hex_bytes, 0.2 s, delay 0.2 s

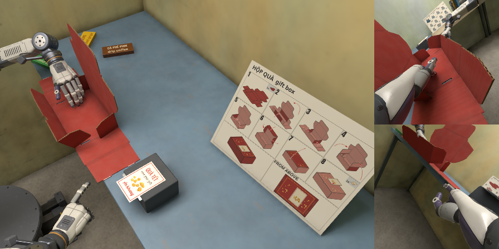R -323 880 387, 12 91 41, 27 -42 86, 0, tips 38 83 86, 26 143 97, 5 40 64, -9 38 59, -21 37 54. L -457 804 826, 14 96 -23, -58 27 77, 0, tips 56 -104 74, 21 -103 125, 3 -107 125, -12 -107 122, -28 -98 105. Camera 1604, 0 76 65, 100 1 0

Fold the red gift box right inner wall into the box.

8158B46DA81682F7D4FFF8008008008008008008008008008008008008008008008007FF800800800801FFF8008008007FA7BF7EF8257C77DD800800800800800800
